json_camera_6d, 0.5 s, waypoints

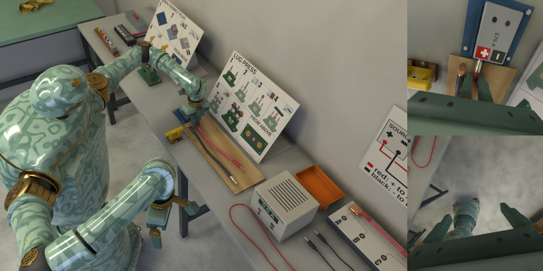R -108 235 918, -3 68 73, -15 72 -68, 110. L -35 -54 1548, -2 69 73, 84 -38 38, 12. Base. Camera 1112, 3 -68 -73
{"right": {"position": [-0.108, 0.235, 0.918], "rotation": [0.988, 0.134, -0.079, -0.152, 0.720, -0.677], "gripper": 0.110}, "left": {"position": [-0.035, -0.054, 1.548], "rotation": [-0.539, -0.620, 0.570, 0.842, -0.381, 0.383], "gripper": 0.012}, "base": [0.000, 0.000, 0.000]}

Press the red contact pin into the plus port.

{"right": {"position": [-0.108, 0.235, 0.918], "rotation": [0.988, 0.134, -0.079, -0.152, 0.720, -0.677], "gripper": 0.110}, "left": {"position": [-0.052, -0.073, 1.565], "rotation": [-0.538, -0.628, 0.562, 0.842, -0.380, 0.381], "gripper": 0.000}, "base": [0.000, 0.000, 0.000]}
